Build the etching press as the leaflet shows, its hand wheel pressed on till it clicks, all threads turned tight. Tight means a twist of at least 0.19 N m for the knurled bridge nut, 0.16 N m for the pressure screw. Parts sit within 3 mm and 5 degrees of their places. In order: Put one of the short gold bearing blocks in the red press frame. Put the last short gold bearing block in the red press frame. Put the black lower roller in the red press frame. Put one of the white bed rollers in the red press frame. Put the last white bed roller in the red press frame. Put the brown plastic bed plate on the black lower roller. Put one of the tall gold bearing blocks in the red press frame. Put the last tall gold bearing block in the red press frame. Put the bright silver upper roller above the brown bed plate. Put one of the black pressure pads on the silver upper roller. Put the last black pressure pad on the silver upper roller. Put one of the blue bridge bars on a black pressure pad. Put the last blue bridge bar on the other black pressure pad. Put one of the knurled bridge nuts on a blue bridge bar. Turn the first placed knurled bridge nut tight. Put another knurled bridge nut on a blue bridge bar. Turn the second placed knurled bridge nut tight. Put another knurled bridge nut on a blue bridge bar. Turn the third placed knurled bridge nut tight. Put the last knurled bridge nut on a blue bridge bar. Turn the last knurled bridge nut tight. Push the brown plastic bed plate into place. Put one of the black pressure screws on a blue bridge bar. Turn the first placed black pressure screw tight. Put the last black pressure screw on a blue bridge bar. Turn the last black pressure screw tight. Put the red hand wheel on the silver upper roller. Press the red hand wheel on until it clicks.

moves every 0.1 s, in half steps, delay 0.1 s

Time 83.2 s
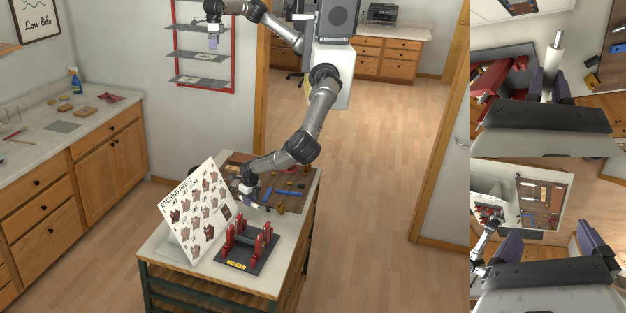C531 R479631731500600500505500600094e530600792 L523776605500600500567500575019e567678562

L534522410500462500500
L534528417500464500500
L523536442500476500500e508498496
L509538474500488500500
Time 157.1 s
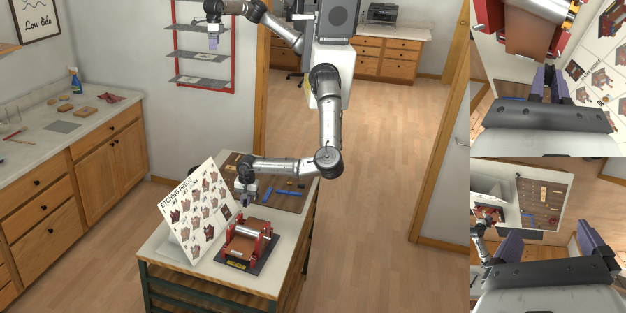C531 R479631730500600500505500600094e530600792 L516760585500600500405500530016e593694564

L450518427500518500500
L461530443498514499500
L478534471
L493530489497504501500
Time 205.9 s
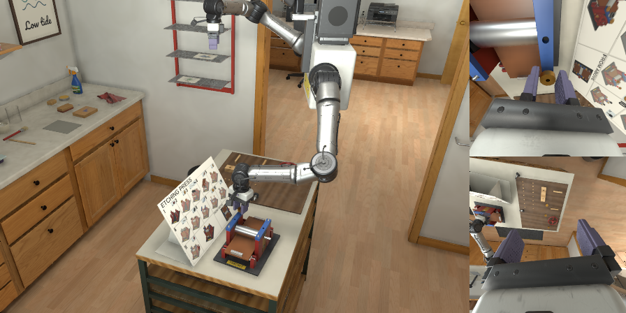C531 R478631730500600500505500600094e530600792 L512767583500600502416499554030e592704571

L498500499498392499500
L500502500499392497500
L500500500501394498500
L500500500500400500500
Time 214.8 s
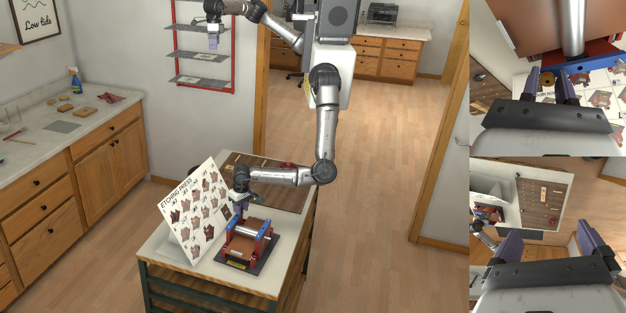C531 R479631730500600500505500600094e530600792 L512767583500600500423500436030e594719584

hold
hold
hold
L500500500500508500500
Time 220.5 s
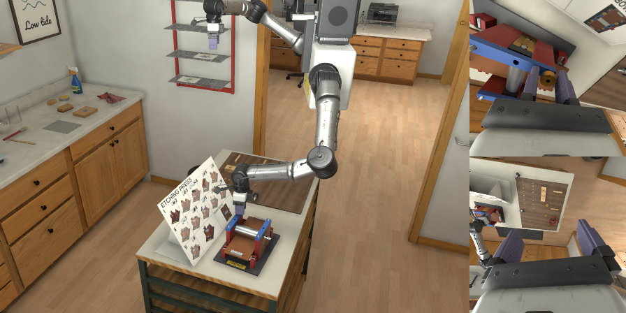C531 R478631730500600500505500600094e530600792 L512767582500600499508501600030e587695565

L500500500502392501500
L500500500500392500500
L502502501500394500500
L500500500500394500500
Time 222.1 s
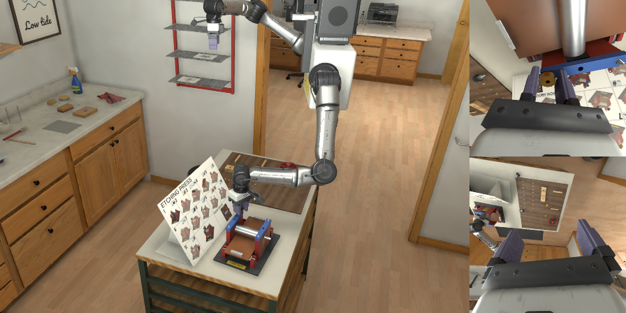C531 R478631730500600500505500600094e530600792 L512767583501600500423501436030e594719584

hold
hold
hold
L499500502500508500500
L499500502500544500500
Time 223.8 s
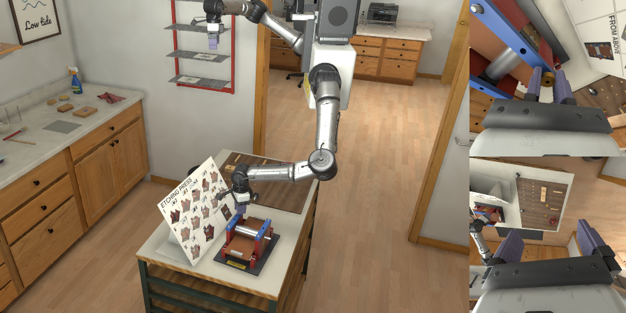C531 R478631730500600500505500600094e530600792 L512768583500600500481500598023e589698567

L504500501498608499500
L504500499498606499500
L503500499497606501500
L503500499497606501500
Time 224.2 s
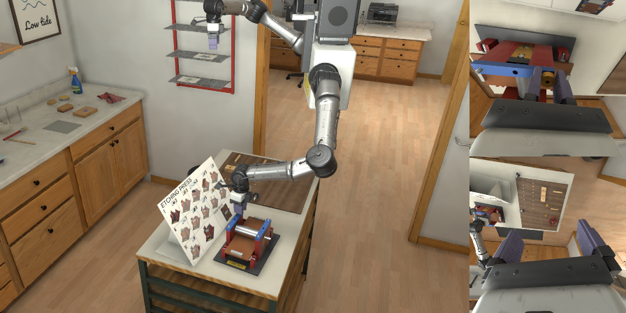C531 R478631730500600500505500600094e530600792 L512768583500600500556500583023e586693564

L503500499497608501500
L503500499497608501500
L501500498497606501500
L501500498497606501500
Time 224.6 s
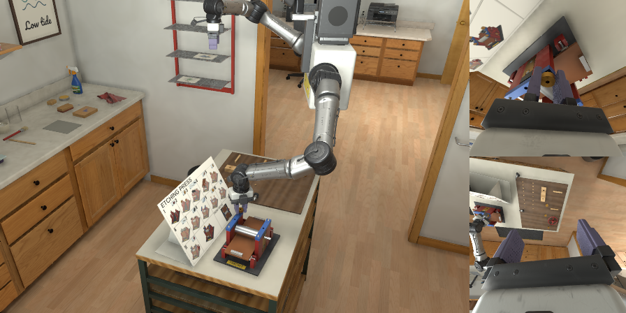C531 R478631730500600500505500600094e530600792 L512768583500600501598500519023e584688562

L501500498497608501500
L501500498499608504500
L499500497499606504500
L499500497499608502500
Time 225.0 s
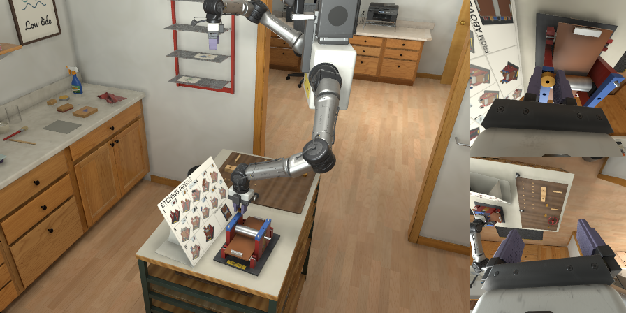C531 R478631730500600500505500600094e530600792 L512768583500600501583500444023e582685561

L498500499499608502500
L498500499499606502500
L498500499499598502510
L497500501499564502507
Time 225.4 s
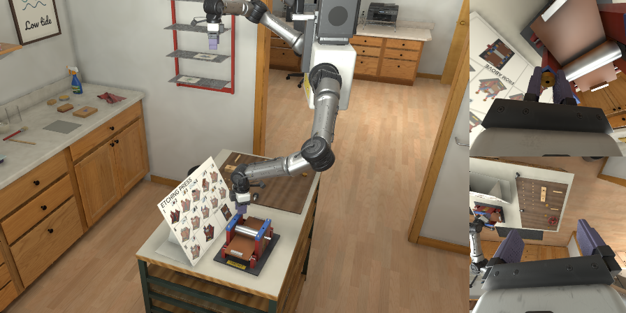C531 R479631730500600500505500600094e530600792 L513768583501600501519501402023e581683560

hold
L497500501499504502500
hold
hold
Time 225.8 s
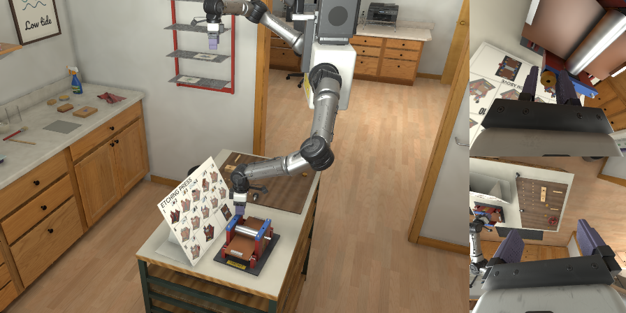C531 R479631730500600500505500600094e530600792 L512768583500600501490501400030e580683560

hold
hold
L500500500500456500500
L500500500500412500500
L502502501501394498500
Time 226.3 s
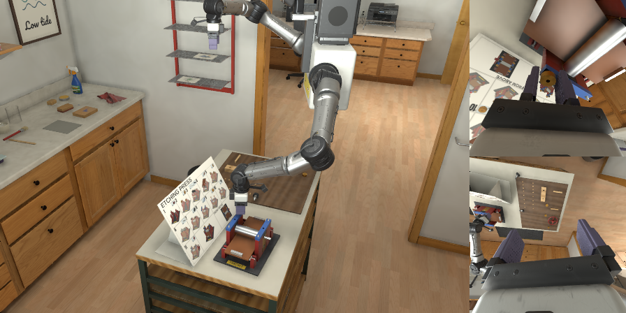C531 R478631730500600500505500600094e530600792 L512768583500600500512500401030e580683560

L500500500501394498500
L500500500500392500500
L500500500500392500500
L500500500500394500500
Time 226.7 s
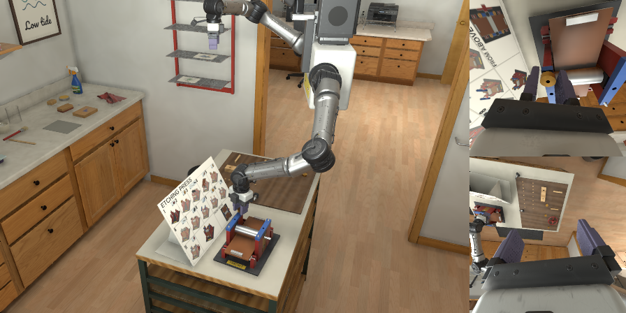C531 R479631730500600500505500600094e530600792 L512768583500600500578500438030e582685561

L500500500501394498500
L500500500501394498500
L500502500500392500500
L500500500500392500500
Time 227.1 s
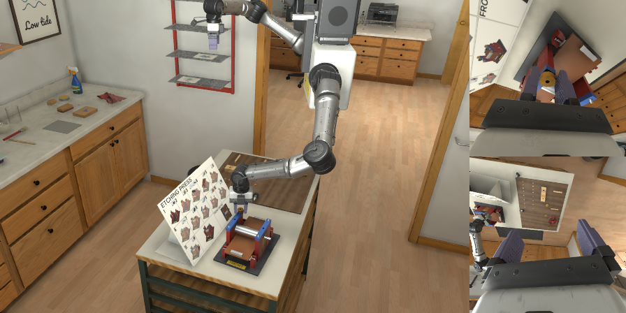C531 R479631730500600500505500600094e530600792 L512768583500600500599499511030e583687561

L500500500500392500500
L500500500500394500500
L502500501501394498500
L500500500501394498500
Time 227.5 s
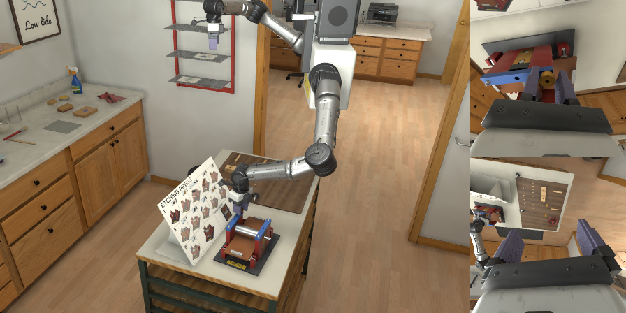C531 R479631730500600500505500600094e530600792 L512768583500600500562500578030e585691563

L500500500500394500500e514528514
L500500500500394500500
L500502500500392500500
L498500499500392500500
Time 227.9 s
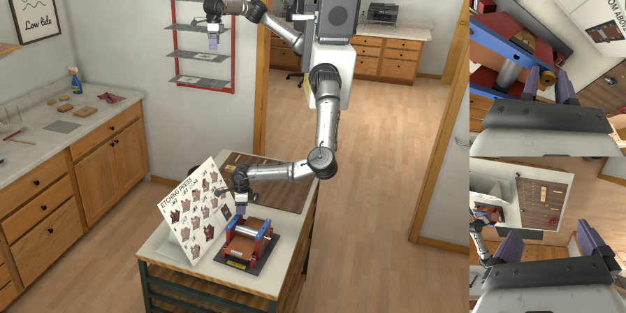C531 R479631730500600500505500600094e530600792 L512768583500600500489500599030e588696565

L500500500500394500500
L502500501501394498500
L500500500500392500500
L500500500500394500500
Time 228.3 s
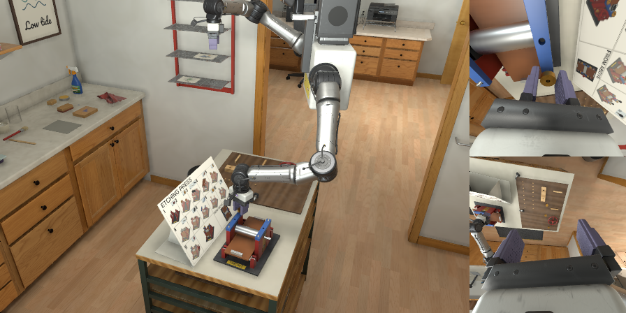C531 R479631730500600500505500600094e530600792 L512768583501600501422500562030e590702569

L500502500500400500500
L500500500500436500500
L500500500500476500500
hold
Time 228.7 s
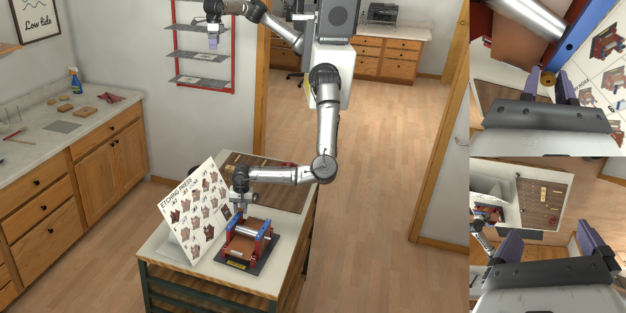C531 R479631731500600500505500600094e530600792 L512768583500600500400500509030e592709574

L500500500500502500470
hold
hold
hold
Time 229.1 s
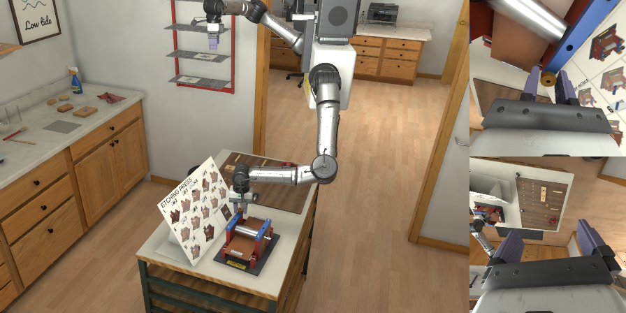C531 R479631730500600500505500600094e530600792 L512768583500600500400500510030e593709574

hold
hold
L501500498500506500500
L500500500500542500500
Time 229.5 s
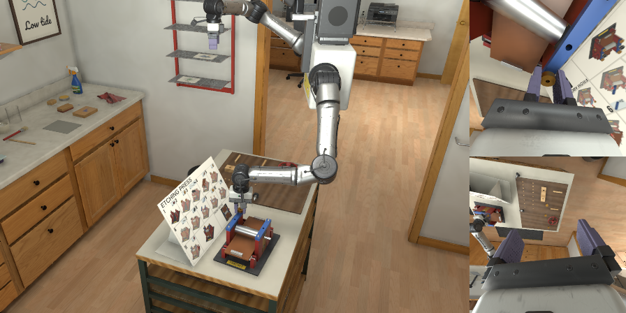C531 R478631731500600500505500600094e530600792 L512768583500600500401500510024e592709574

L500500500500582500500
L500500500500604500500
L500500500500606500500
L500500500499606502500
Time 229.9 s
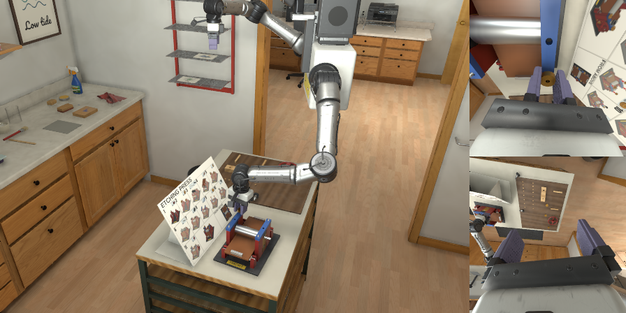C531 R479631730500600500505500600094e530600792 L512768583501600501423500564023e591704571

L500500500499606502500
L500500500499606502500
L500502500499606502500
L500502500499606502500
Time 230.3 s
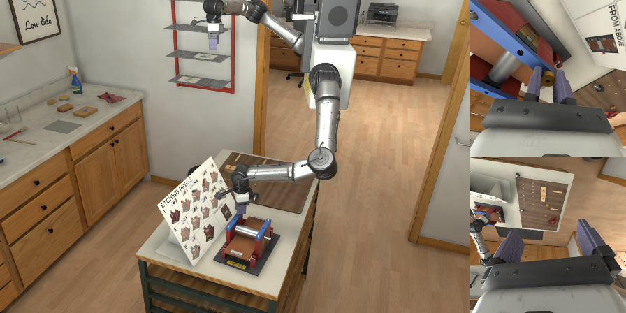C531 R478631730500600500505500600094e530600792 L512768583501600501490500600023e588697566

L500502500499606502500
L500502500499606502500
L500502500499606502500
L500502500499606502500
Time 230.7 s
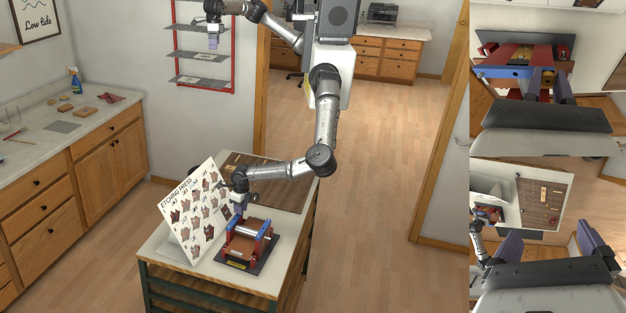C531 R478631730500600500505500600094e530600792 L512768583501600501563499578023e586692563

L500502500499606502500
L500502500499606502500
L502502501499608502500
L502502501499608502500
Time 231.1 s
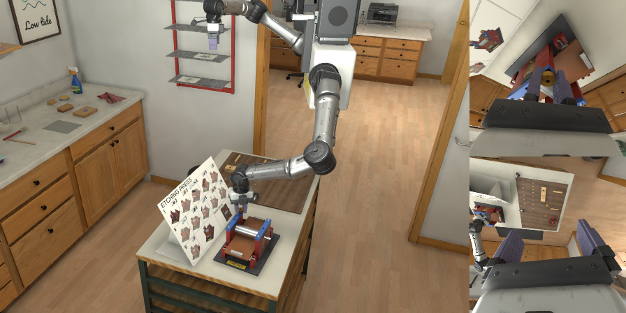C531 R478631730500600500505500600094e530600792 L512768582500600501599499513024e584688562

L501502503499602502500
L501500503500566500500
L502500501500526500500
L500500500500506500500
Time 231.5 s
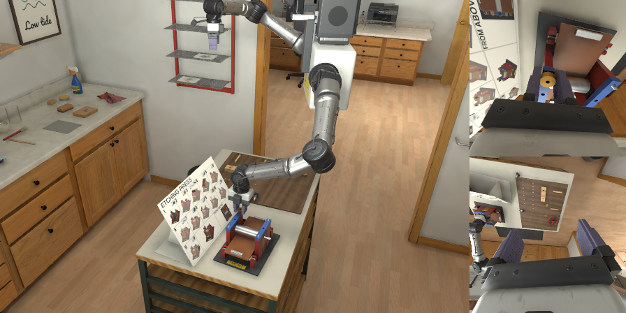C531 R478631730500600500505500600094e530600792 L512768583500600501590500457025e582686561

hold
hold
L500500500500528500500
L500500500500552500500
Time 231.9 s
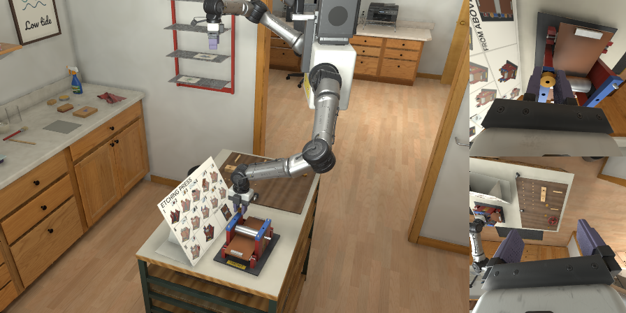C531 R478631730500600500505500600094e530600792 L512768583500600501589500454025e582686561

L501500498500540500500
hold
L500500500
hold
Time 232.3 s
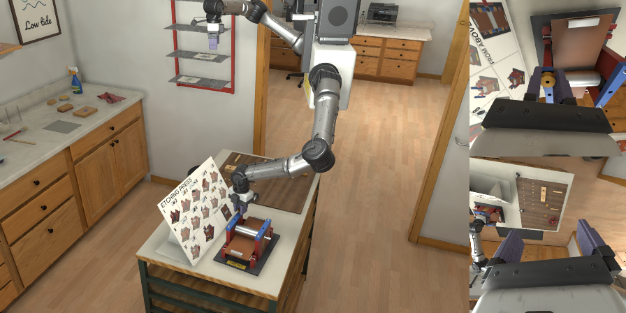C531 R479631730500600500505500600094e530600792 L512768583501600501576500436023e582685561

L500500500499502502512
hold
hold
hold
hold
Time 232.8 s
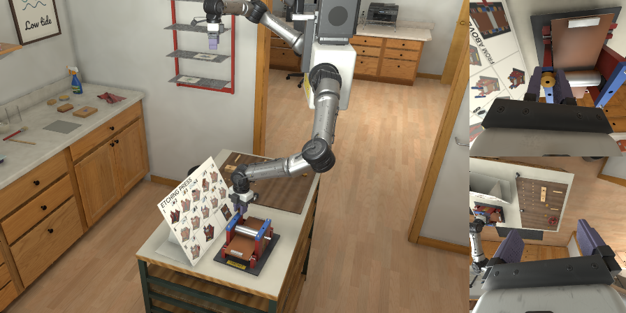C531 R478631730500600500505500600094e530600792 L512768583500600500576500435026e582685561

hold
hold
hold
L501482503
L504464512500496500510
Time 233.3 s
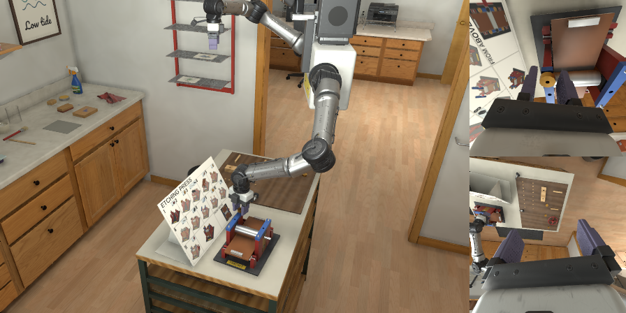C531 R479631730500600500505500600094e530600792 L512768583500600500576500435036e582685561

L516470544500484500500
L532490582501474498500
L540510601501468498500
L540518603500466500500
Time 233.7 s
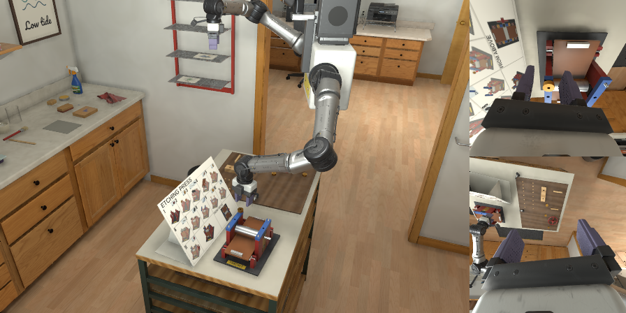C531 R479631731500600500505500600094e530600792 L517763594500600500584500445046e583683560

L541524604500466500500
L540524603502466501500
L540524603503466499500
L540524603501466498500
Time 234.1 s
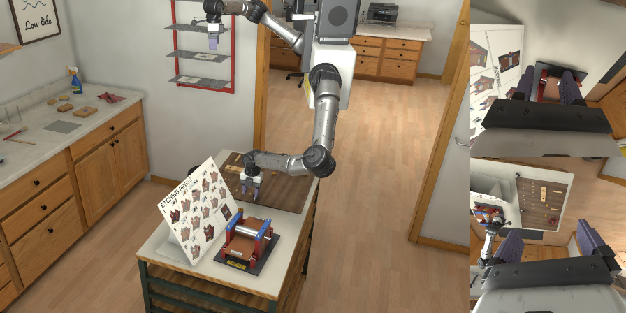C531 R479631730500600500505500600094e530600792 L525768616500600500595501468046e584694565

L540524601500466500500
L540526601500466500500
L540524601500466500500e516576567
L540524603500466500500
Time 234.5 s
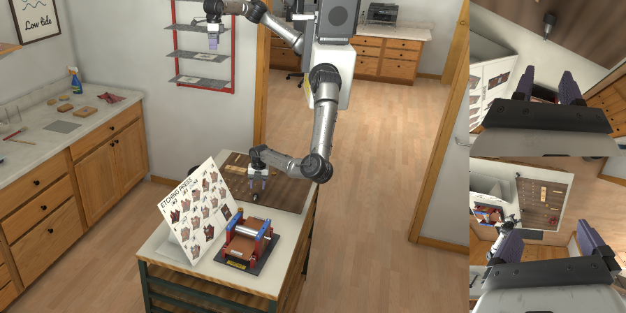C531 R479631730500600500505500600094e530600792 L534773638500600500600500493046e585709575

L540524603501466498500
L538524601501466498500
L540524601500466500500
L541524604500466500500
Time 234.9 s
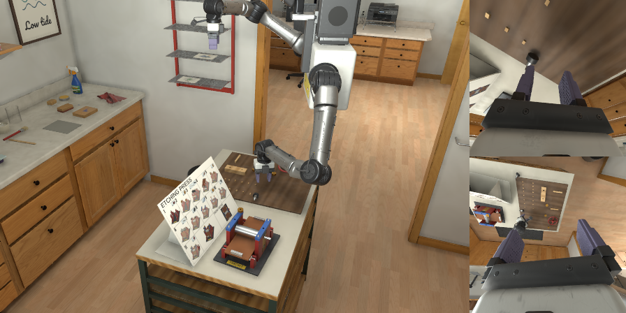C531 R478631730500600500505500600094e530600792 L542778660500600500598500518046e589724592

L540524603500466500500
L538524603500466500500
L540524601500466500500
L540524601500468500500
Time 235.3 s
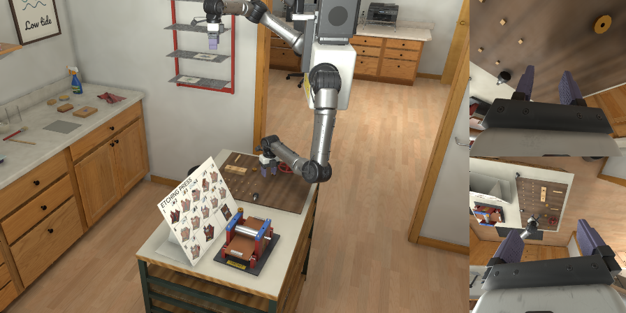C531 R478631730500600500505500600094e530600792 L551783682500600500591500542046e595734611

L539528599500468500500
L537532592502470501500
L527534567502478501500
L514534537500488500500
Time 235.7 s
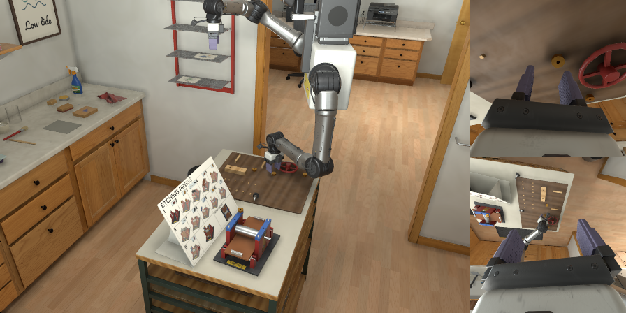C531 R479631731500600500505500600094e530600792 L559790702500600500579500562046e601740631

L504522512
hold
hold
hold
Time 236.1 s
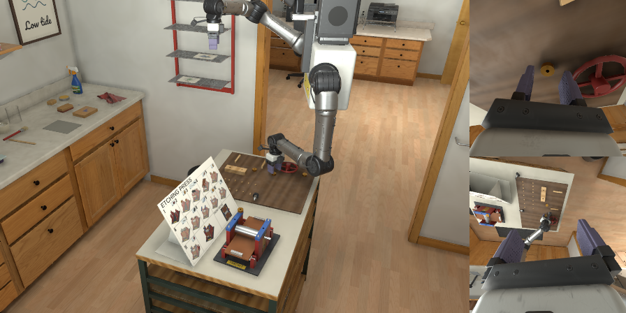C531 R479631730500600500505500600094e530600792 L560794705500600500577500564046e603740637

L500512500
L500526500
L500530500502500501500
L500528500
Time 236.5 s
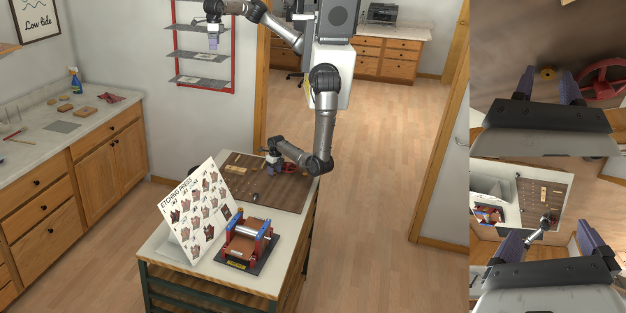C531 R479631730500600500505500600094e530600792 L560797705500600500577500564046e603740637

L500518500
hold
hold
L501500498500500500460
L500500500500500500460
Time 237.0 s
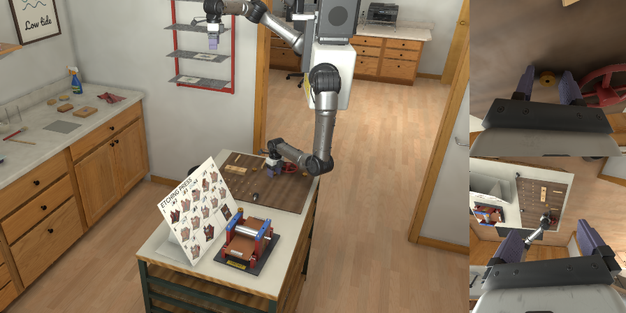C531 R479631730500600500505500600094e530600792 L560800705500600500577500564046e603740637

L500500500500500500460
L500500500500500500460
L500500500500500500467
L500500500
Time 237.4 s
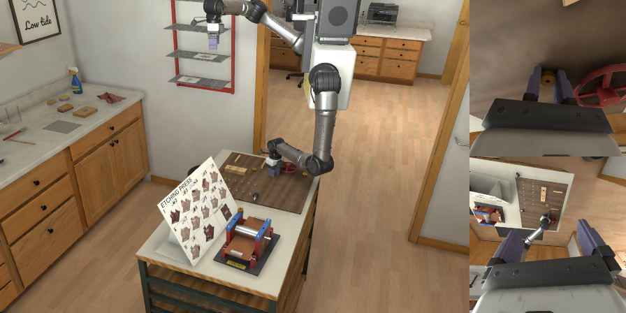C531 R479631730500600500505500600094e530600792 L560800705500600500577500564025e603740637

hold
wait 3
L499480497
L500462489500496500500
L495452460500484500500
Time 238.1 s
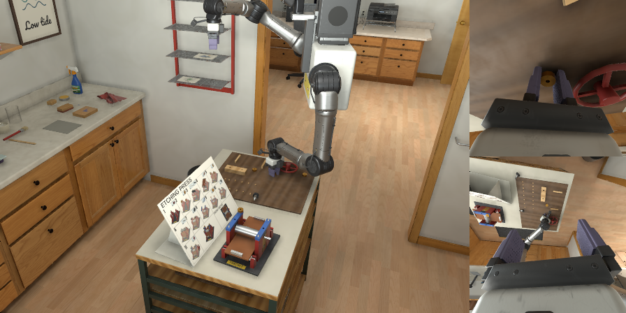C531 R479631731500600500505500600094e530600792 L560799705500600501577500564024e603740637

L491452429498474499500
L487460406498466499500
L485468399500464500500
L486474397500462500500
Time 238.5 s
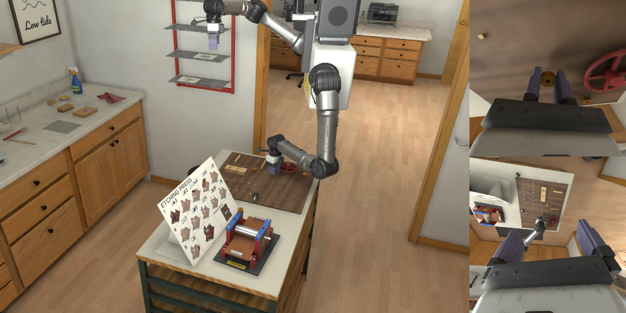C531 R478631730500600500505500600094e530600792 L558789692500600500565500576024e608739627

L487476400500462500500
L487476400500462500500
L486476397500462500500
L486476397498464499500
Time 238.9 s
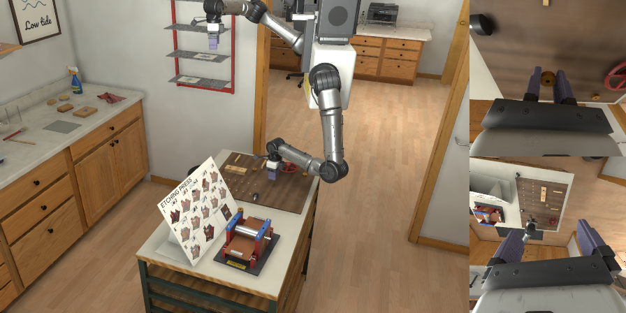C531 R479631731500600500505500600094e530600792 L555783670500600501541500591024e615735615

L485476399498464499500
L487474400500462500500
L487474400500462500500
L487476400500464500500
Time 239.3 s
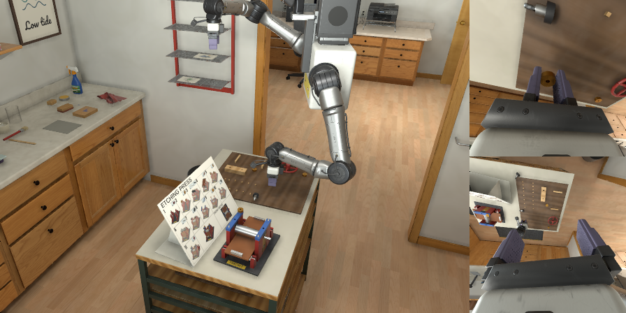C531 R478631731500600500505500600094e530600792 L552778649500600500515500599024e621729604

L485476399500464500500
L486476397498462499500
L485476399498462499500
L485474399500462500500
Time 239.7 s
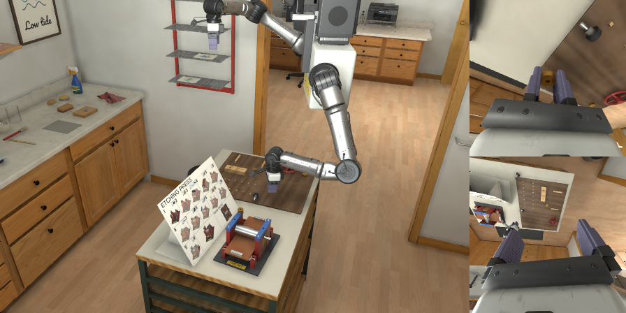C531 R479631730500600500505500600094e530600792 L549773627500600500487500599024e625724597

L488474398500464500500
L488476398500464500500
L487476400498464499500
L485476399498462499500
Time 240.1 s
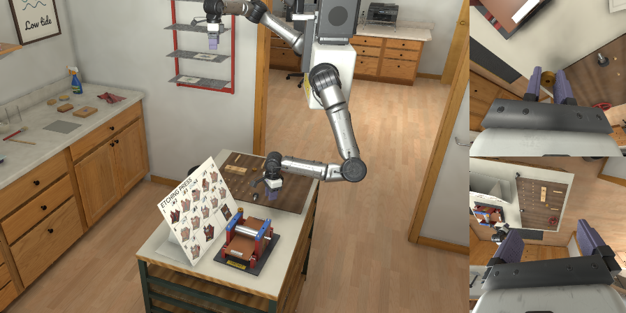C531 R479631730500600500505500600094e530600792 L546767606500600501461499592024e627720592

L485474399500462500500
L485476399500462500500
L486480402498464499500
L487490412498468499500
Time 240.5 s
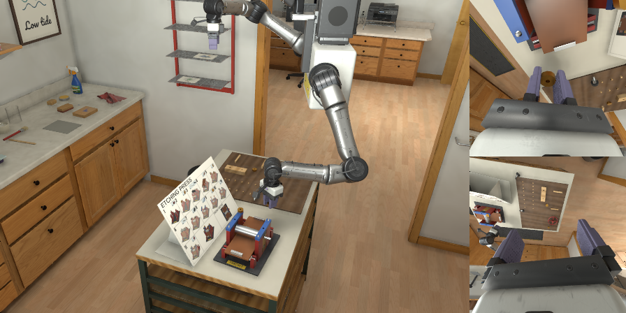C531 R479631730500600500505500600094e530600792 L543762584500600501437500578024e625718588

L491504429500474500500
L496516458500484500500
L499522485
L498518499
